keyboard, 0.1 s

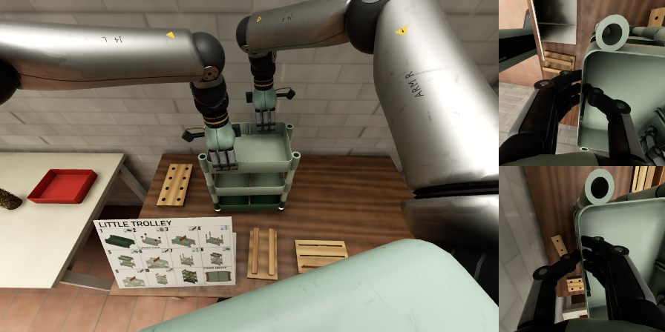R 59 462 540, 10 99 -12, 0 -12 -99, 0, tips 0 -8 144, 23 5 146, 0 5 147, -23 6 147. L -64 452 360, 10 99 -12, -1 12 99, 0, tips 0 8 144, 23 -5 146, 0 -6 146, -23 -5 146. Base. Camera 830, 0 79 61, 100 0 0

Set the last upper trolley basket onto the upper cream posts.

R> f2 L> f3
